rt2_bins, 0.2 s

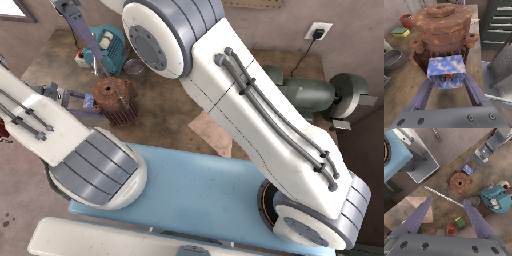R 552 292 420, 1 1 -100, 66 75 1, 80. L 563 438 88, 23 -77 -60, -96 -28 0, 62. Camera 222 -9 726, 43 8 -90, 16 -99 -1

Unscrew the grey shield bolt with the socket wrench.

0 128 128 128 129 130 45 0 128 128 128 128 128 128 91
